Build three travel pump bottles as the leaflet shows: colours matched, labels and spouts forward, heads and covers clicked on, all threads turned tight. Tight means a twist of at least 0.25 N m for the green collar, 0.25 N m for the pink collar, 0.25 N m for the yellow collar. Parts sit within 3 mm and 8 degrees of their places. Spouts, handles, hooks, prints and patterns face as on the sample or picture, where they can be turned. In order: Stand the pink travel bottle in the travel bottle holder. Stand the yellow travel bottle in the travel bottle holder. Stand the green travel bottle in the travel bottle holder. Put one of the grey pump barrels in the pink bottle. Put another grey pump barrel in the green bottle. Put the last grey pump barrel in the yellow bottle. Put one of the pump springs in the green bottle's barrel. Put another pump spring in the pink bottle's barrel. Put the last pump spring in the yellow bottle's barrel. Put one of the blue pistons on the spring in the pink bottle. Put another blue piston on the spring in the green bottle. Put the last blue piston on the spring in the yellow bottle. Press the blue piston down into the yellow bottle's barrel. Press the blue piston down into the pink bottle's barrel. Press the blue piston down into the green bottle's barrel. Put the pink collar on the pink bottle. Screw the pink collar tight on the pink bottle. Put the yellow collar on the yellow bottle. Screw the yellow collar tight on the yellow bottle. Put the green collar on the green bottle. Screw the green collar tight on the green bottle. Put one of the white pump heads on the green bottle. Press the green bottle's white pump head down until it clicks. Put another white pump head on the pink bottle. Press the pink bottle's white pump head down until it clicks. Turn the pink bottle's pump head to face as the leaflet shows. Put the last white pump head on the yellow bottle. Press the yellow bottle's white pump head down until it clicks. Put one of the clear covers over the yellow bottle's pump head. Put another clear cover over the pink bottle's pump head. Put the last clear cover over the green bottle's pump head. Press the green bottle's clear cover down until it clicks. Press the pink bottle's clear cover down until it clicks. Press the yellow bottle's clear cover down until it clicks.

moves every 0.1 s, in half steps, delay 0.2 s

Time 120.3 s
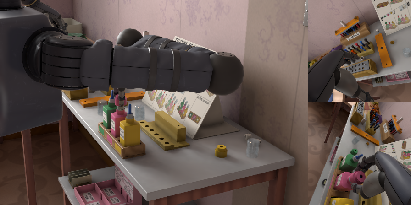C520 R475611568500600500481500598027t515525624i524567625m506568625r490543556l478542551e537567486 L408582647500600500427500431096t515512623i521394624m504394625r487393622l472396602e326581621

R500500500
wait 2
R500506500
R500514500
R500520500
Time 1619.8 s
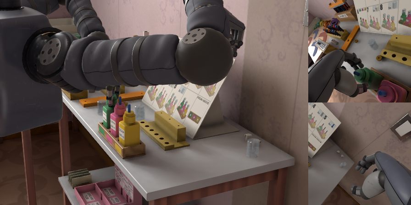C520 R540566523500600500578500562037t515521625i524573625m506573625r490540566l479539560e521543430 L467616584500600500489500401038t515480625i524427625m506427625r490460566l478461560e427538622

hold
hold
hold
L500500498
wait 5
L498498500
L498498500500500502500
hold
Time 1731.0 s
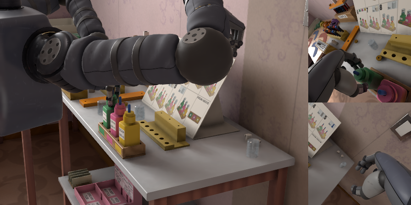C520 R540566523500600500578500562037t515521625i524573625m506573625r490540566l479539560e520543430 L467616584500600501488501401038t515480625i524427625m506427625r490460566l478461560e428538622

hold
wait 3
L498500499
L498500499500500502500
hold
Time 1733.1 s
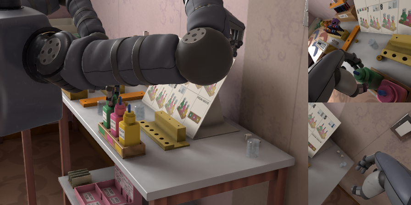C520 R540566523500600500578500562037t515521625i524573625m506573625r490540566l479539560e520543430 L467616584500600501489501401038t515480625i524427625m506427625r490460566l478461560e428538622

hold
L498500499500500502500
hold
L498500499
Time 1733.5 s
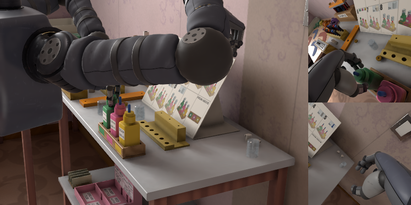C520 R540566523500600500578500562037t515521625i524573625m506573625r490540566l479539560e520543430 L467616584500600500489500401038t515480625i524427625m506427625r490460566l478461560e427538623

hold
hold
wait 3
L500498502500502500500
Le499490496
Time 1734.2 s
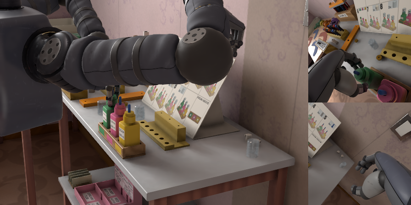C520 R540566523500600500578500562037t515521625i524573625m506573625r490540566l479539560e520543430 L467616584500600500489500401038t515480625i524427625m506427625r490460566l478461560e428538622

hold
hold
hold
hold
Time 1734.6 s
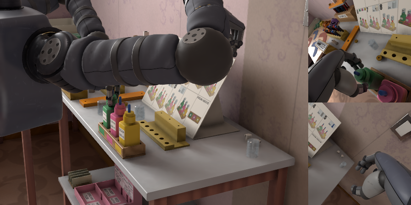C520 R540566523500600500578500562037t515521625i524573625m506573625r490540566l479539560e520543430 L467616584500600500488500401038t515480625i524427625m506427625r490460566l478461560e427537622

L500500500
hold
L502502500501498498500
hold
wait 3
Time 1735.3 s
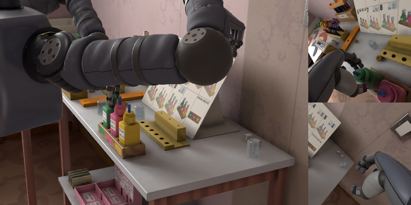C520 R540566523500600500578500562037t515521625i524573625m506573625r490540566l479539560e520543430 L467616584501600500489501401038t515480625i524427625m506427625r490460566l478461560e428537622

hold
L498500499
L498498499499500502500
L498498500
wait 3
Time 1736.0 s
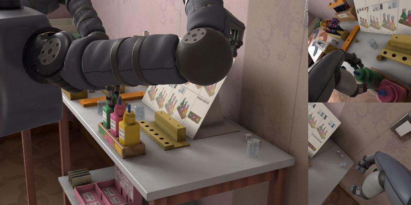C520 R540566523500600500578500562037t515521625i524573625m506573625r490540566l479539560e520543430 L467616584500600500489500401038t515480625i524427625m506427625r490460566l478461560e428537622

hold
hold
hold
L500502500500502498500
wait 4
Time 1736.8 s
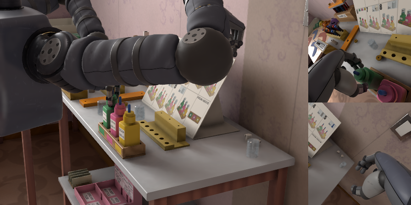C520 R540566523500600500578500562037t515521625i524573625m506573625r490540566l479539560e520543430 L467616584500600500488500401038t515480625i524427625m506427625r490460566l478461560e427537622

hold
L500498500
L500498500502498501500
hold
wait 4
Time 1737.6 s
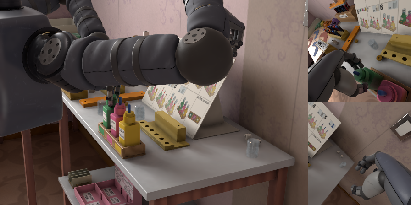C520 R540566523500600500578500562037t515521625i524573625m506573625r490540566l479539560e520543430 L467616584500600501489501401038t515480625i524427625m506427625r490460566l478461560e428537622

hold
L500500500498500499500
hold
hold
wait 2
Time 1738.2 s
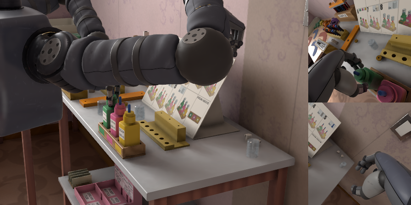C520 R540566523500600500578500562037t515521625i524573625m506573625r490540566l479539560e520543430 L467616584500600500489500401038t515480625i524427625m506427625r490460566l478461560e427537622

hold
L498500500
L498500500500502502500
hold
L500500500500500500500
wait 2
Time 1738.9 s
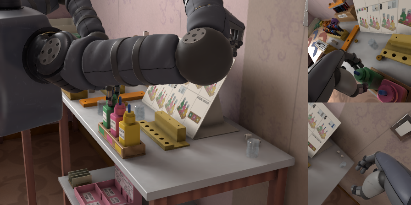C520 R540566523500600500578500562037t515521625i524573625m506573625r490540566l479539560e520543430 L467616584500600500488500401038t515480625i524427625m506427625r490460566l478461560e427537622

hold
hold
hold
L502500500
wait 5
L498500500501498498500
hold
hold
